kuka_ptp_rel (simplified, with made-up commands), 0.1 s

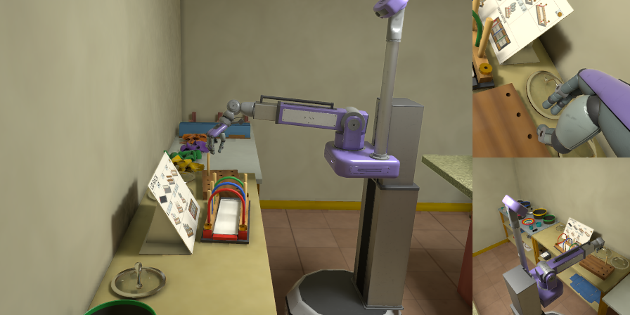R joints 8 94 88 26 -67 -45, 697 -1 1046, 0 1 -100, 84 54 0, 24, tips 15 28 122, 24 67 123, 7 67 123, -8 32 78, -18 32 70. Torso joints 707. Base. Camera 658 2103 1659, -3 -96 -29, -100 2 2

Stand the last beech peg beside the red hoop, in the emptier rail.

PTP_REL {A1 1.99, A2 -0.17, A3 14.2, A4 0.82, A5 -0.83, A6 -1.02}
GRIP(24.0)
